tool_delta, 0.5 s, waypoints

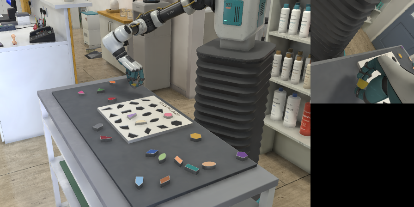R -98 549 1460, 0 100 0, 92 0 -40, 20, tips 15 29 124, 24 64 125, 6 65 125, -10 43 56, -22 42 51. Base. Camera 1426, 0 41 91, 100 0 0

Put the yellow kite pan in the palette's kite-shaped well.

R503513504499500491485t501512497i499495499m500494498r500499500l500500500 B500500500
